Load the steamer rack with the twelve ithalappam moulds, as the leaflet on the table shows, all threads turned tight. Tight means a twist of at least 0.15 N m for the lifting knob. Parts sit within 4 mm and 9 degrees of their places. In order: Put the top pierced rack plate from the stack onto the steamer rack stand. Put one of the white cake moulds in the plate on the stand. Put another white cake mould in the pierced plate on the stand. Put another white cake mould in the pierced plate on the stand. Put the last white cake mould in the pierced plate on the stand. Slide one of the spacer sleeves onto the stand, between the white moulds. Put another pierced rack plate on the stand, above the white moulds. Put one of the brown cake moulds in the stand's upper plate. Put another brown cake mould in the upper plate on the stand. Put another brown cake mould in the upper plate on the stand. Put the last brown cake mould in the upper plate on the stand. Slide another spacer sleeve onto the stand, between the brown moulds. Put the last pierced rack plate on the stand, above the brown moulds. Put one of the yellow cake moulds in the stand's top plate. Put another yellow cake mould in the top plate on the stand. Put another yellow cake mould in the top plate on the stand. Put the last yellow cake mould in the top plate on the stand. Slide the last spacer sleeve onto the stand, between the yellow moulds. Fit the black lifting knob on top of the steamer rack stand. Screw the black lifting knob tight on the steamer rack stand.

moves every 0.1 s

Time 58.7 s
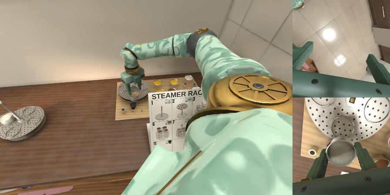C546 R482629386500600500580500560054e543550356 L405575233487586451444453432110e399497196 E447546

B522519511
B524522512
B526523513
B527523513
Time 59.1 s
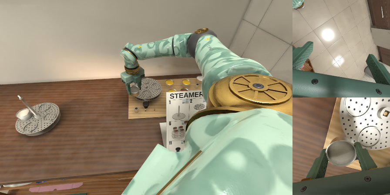C546 R482629386500600500580500560054e543550356 L405575233487586451444453432110e399497196 E447546

B527523513
B525523513
R501499500 B523521512
B520518510
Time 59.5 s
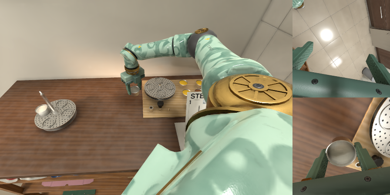C546 R482629386501600500580500560054e544550356 L405575233487586451444453432110e400497196 E447546

B517514508
B513511506
B508507504
hold
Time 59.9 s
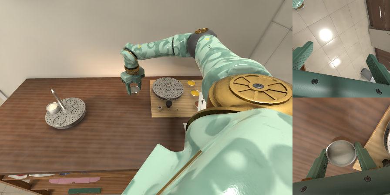C546 R482629386501600500580500560054e544550356 L405575233487586451444453432110e400497196 E447546

B503502501
B507504503
B511507505
B515510507
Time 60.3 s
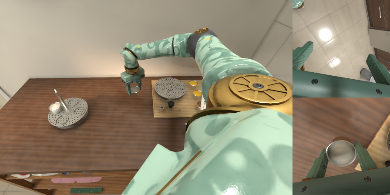C546 R481629386500600500580500560054e542550356 L405574233487586451444453432110e398497196 E447546

B518513508
B521516509
B524517510
B526518512
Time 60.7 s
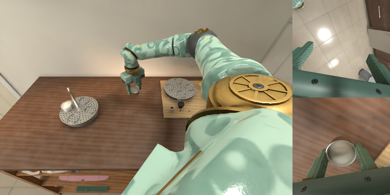C546 R482629386500600500580500560054e541550357 L405575233487586451444453432110e398497196 E447546

B527519512
B528520512
B527519512
B525518512
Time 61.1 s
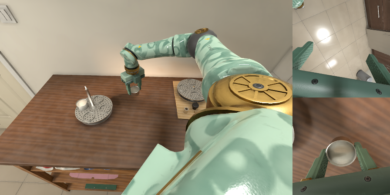C546 R482629386500600500580500560054e544550356 L405575233487586451444453432110e400497196 E447546

B523516510
B521514509
B517512508
B513509506
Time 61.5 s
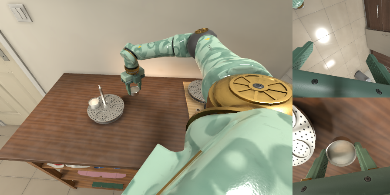C546 R482629386500600500580500560054e543550356 L405575233487586451444453432110e399497196 E447546

B509506503
hold
hold
hold
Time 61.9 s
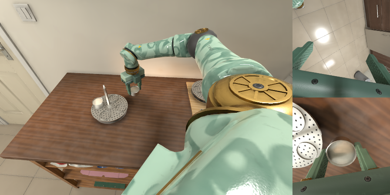C546 R482629386500600500580500560054e544550356 L405575233487586451444453432110e400497196 E447546

hold
hold
R493498500
R486495500
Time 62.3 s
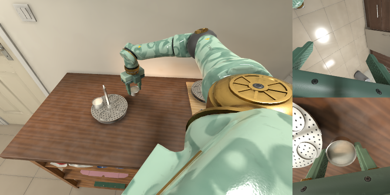C546 R481629386500600500580500560054e543550356 L405575233487586451444453432110e400497196 E447546

R476492499
R468490499
R460489499
R455488499
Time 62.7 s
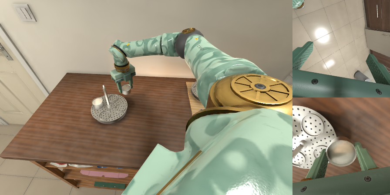C546 R468626386501600500580500560054e532551357 L405575233487586451444453432110e400497196 E447546

R453493499
R456501499501501501500
R471516500
R487527500
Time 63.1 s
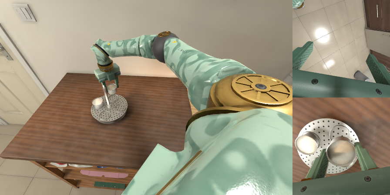C546 R452625385500600500581500559054e514553354 L405575233487586451444453432110e400497196 E447546

R498527500
R501520500
R501510500
hold
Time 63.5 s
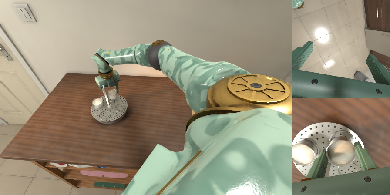C546 R450635385500600500581500559054e511558352 L405575233487586451444453432110e400497196 E447546

hold
hold
R502505501
R502510502
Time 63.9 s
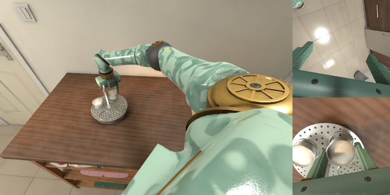C546 R451637386500600500581500559054e511558352 L405575233487586451444453432110e400497196 E447546

R501512501
R500510501
R501506500
hold
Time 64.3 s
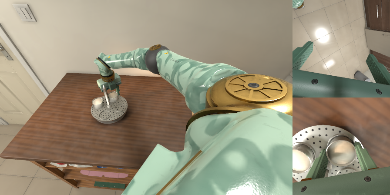C546 R451641386500600500581500559054e509561351 L405575233487586451444453432110e400497196 E447546

hold
R500500500500499500513
hold
hold
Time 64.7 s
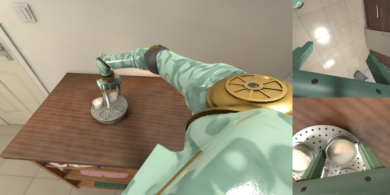C546 R451641386500600500580500559067e509561351 L405575233487586451444453432110e400497196 E447546

hold
R500495499
R500487499
R501476500
R501466500
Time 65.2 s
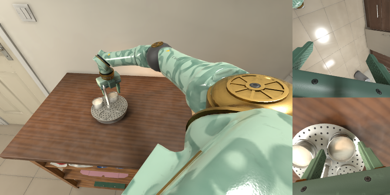C546 R451636386500600500580500559067e511558352 L405575233487586451444453432110e400497196 E447546

R510464503500498500500
R525472509500495500500
R540486515499492499500
R548500517499489499500
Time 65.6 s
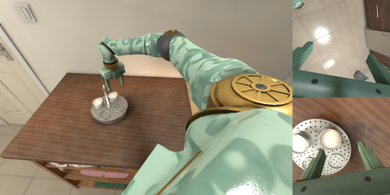C546 R460624390500600501576500565067e522551356 L405575233487586451444453432110e400497196 E447546

R551509518499488500500
R551512518499488500500
R551512519500488500500
R551512519500488500500
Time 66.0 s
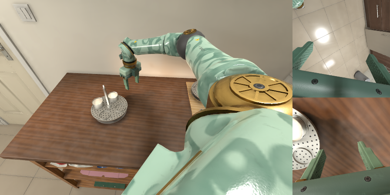C546 R481629398500600500564500577067e537551357 L405575233487586451444453432110e400497196 E447546

R551511518500489500500
R551511519500489500500
R548511518500489500500
R544510516500490500500
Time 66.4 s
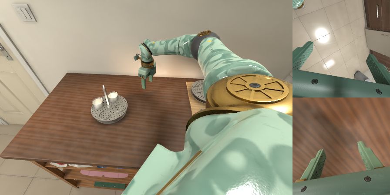C546 R502634406500600500550500587067e547552356 L405575233487586451444453432110e400497196 E447546

R535507513500492500500
R526505510500494500500
R516503506500496499500
R507501502
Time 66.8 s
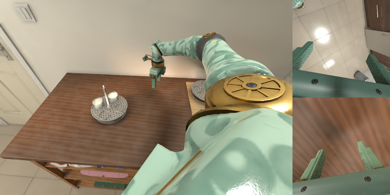C546 R513636410500600500542500591067e551553355 L405575233487586451444453432110e400497196 E447546

hold
hold
hold
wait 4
B498499499
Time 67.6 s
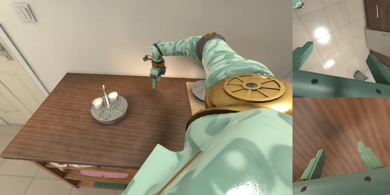C546 R514637410501600500541500591067e551553355 L405575233487586451444453432110e400497196 E447546

B493495494
B485489488
R502500500500500501500 B477483483
R503500500 B471479479
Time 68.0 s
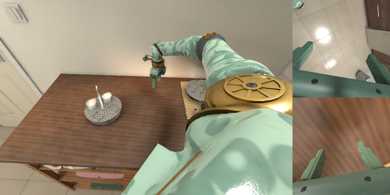C546 R514636410501600500541499591067e555553354 L405575233487586451444453432110e402497197 E447546

B467477475
B466477474
B468477475
B471479478
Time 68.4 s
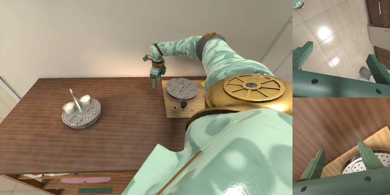C546 R514636410500600500541500591067e551553355 L405575233487586451444453432110e399497196 E447546

B476483482
B483488488
B492494494
B495496496
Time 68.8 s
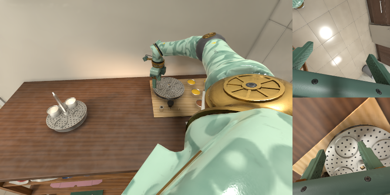C546 R513637410500600500541500591067e550553355 L405574233487586451444452432110e399497196 E447546

B492492493
B485486488
B479480483
B475476479
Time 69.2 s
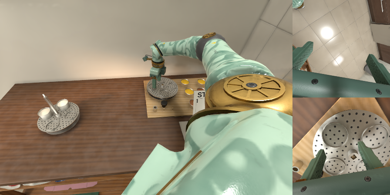C546 R514636410500600500541500591067e551553355 L405575233487586451444453432110e400497196 E447546

B473474476
B471473476
B472474477
B475476479
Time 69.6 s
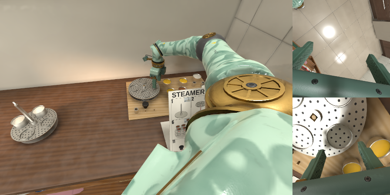C546 R514637410500600500541500591067e551553355 L405575233487586451444453432110e400497196 E447546

B479480482
B485486487
B492492493
B496495496
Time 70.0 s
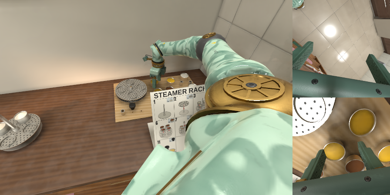C546 R513637410500600500541500591067e551553355 L405574233487586451444452432110e399497196 E447546

B494493495
B489487490
B484480484
B481474480
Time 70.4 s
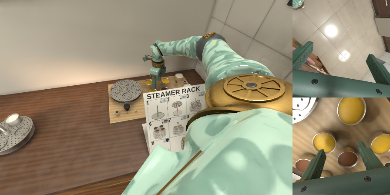C546 R514636410500600500541500591067e552553355 L405575233487586451444453432110e400497196 E447546

B478471477
B476470476
B476470476
B478471478
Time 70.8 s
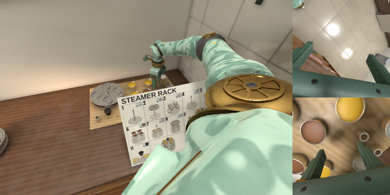C546 R514637410500600500541500591067e554553355 L405575233487586451444453432110e401497197 E447546

B481475481
B485480485
B490487490
hold
